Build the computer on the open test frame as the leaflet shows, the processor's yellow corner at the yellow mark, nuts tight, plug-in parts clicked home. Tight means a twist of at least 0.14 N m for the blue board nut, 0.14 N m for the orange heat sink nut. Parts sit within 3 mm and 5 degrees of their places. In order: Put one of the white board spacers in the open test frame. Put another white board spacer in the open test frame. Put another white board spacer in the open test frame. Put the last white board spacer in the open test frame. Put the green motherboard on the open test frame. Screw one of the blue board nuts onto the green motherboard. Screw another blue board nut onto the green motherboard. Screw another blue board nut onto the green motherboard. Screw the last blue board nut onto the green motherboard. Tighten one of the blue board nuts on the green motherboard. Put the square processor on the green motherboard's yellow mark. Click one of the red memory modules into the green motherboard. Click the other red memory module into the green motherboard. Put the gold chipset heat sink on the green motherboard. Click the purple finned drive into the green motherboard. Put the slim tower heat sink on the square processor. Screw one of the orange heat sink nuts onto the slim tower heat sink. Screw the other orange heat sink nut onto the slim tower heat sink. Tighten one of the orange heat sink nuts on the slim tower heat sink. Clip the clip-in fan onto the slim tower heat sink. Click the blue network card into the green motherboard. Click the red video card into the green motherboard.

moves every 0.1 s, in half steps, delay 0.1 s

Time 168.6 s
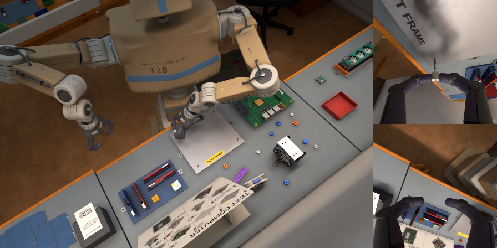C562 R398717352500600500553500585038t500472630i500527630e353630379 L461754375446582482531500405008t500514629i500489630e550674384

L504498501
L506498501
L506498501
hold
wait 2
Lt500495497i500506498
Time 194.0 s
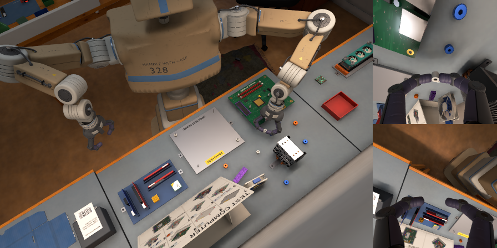C562 R398717352500600500553500585038t500472630i500527630e353631379 L560753372484594469587499451009t500514629i500488630e602664434

L422490517500534500500
L420494516500534500500
L420494516500532500500
L420494516500532502500
L422494517500534502500
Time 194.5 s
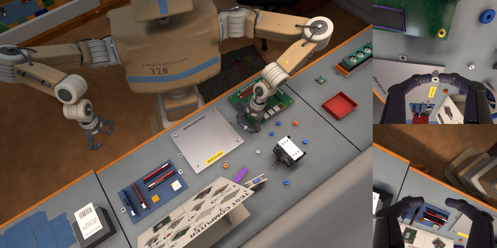C562 R398717352500600500553500585038t500472630i500527630e353631379 L539751376476594476569499428009t500514629i500488630e597662423

L420492518500534502500e460488441
L420492516500532500500
L422494517500532500500
L425496515502532500500
L431494515500530502500
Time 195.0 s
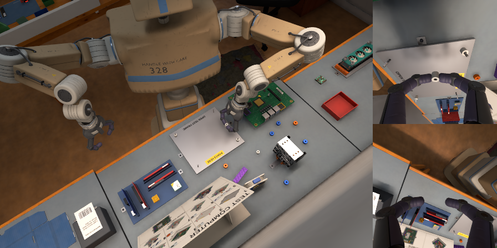C562 R398717352500600500553500585038t500472630i500527630e353630379 L518750380469594484544499410009t500514629i500488630e587660408

L450494513500522502500
L467494509500514500500
L485496505500506500500
hold
hold
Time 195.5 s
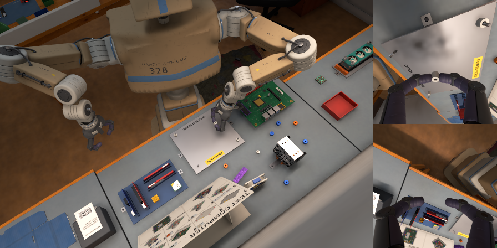C562 R398717352500600500553500585038t500472630i500527630e353630379 L508749382467594489530500405009t500514629i500488630e579659399

hold
hold
hold
L504498501
hold
hold
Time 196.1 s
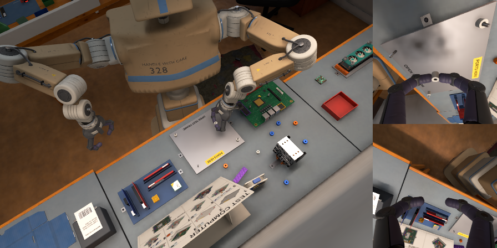C562 R398717352500600500553500585038t500472630i500527630e353630379 L508749382467594489531500405009t500514629i500488630e579659400

hold
B500500503
B500502513
B501504528
B501505542
B501506554
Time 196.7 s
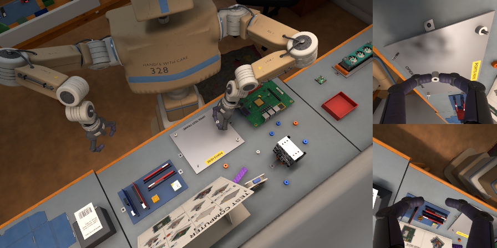C562 R402717350500600500550500587038t500472630i500527630e357630374 L511749384468594488534500406009t500514629i500488630e582659405

B501508563
B501509571
B501509574
B501509576
B501509572
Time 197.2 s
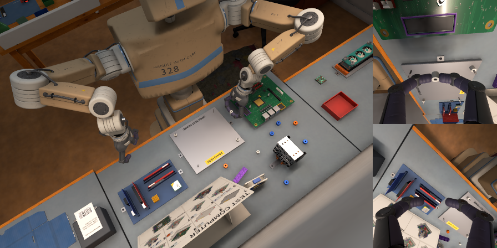C562 R430717339500600500528500596038t500472630i500527630e380630352 L529750398471594481555500417009t500514629i500488630e592659434

B501508566
B501507557
B501506545
B500504531
B500502517
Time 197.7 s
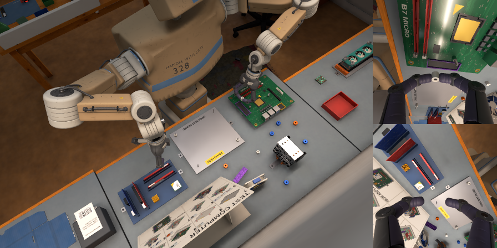C562 R459717335500600500506500600038t500472630i500527630e407630337 L542750414476594475573500431009t500514629i500488630e595659464

hold
hold
hold
hold
L499498501
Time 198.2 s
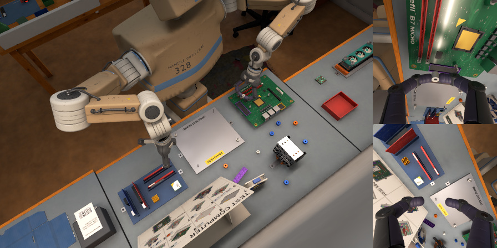C562 R462717335500600500503500600038t500472630i500527630e411630335 L543749417477594474575500433009t500514629i500488630e595659468

L487498499500504500500
L474498495500510500500
L454496487500518500500
L439496480500524500500
L427496478500530500500
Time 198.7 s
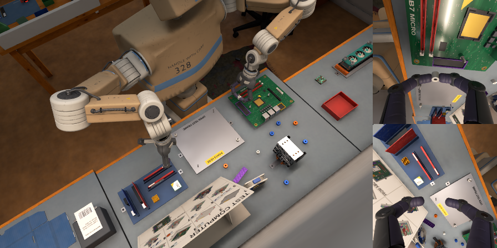C562 R463717335500600500503500600038t500472630i500527630e411630335 L536749414475594476568500427009t500514629i500488630e593659462

L422498478499532501500
L420500477499532501500
L423502477500530500500e450502433
L426508479500530500500e445508436
L436516480499528501500e452512449
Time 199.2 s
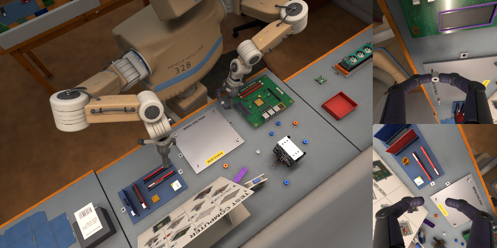C562 R462717335500600500503500600038t500472630i500527630e411630335 L516750408469594485544500410009t500514629i500488630e581660444

L456518488499522501500e468518467
L476514494499514501500e480512481
L489506500e493512493
L496500502500502500500e500504497
hold
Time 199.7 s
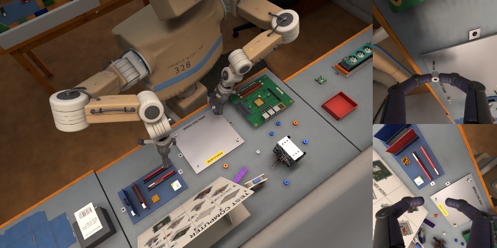C562 R462717335500600500503500600038t500472630i500527630e411630335 L507754405467594489531500405009t500514629i500488630e573663436

hold
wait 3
L500500503
L500502506
L499504507
L499506507
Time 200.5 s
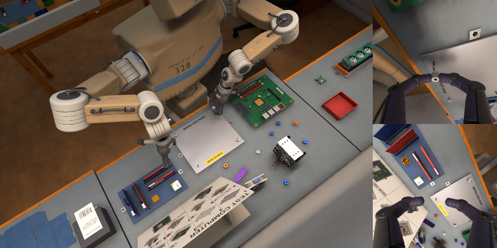C562 R462717335500600500503500600038t500472630i500527630e411630335 L507754405467594490531500405009t500514629i500488630e573664435

L500508506
L502506504
L500506503
L500508503
L500510503
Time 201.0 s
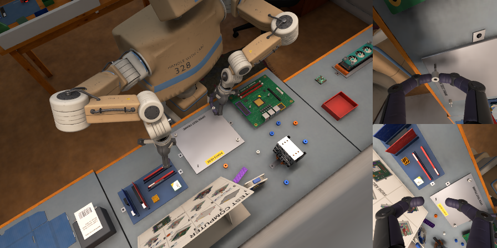C562 R462717335500600500503500600038t500472630i500527630e411630335 L507757406467594490531500405009t500514629i500488630e573665435

L500508503
L500508503
L500510503
L500510503
L500510503
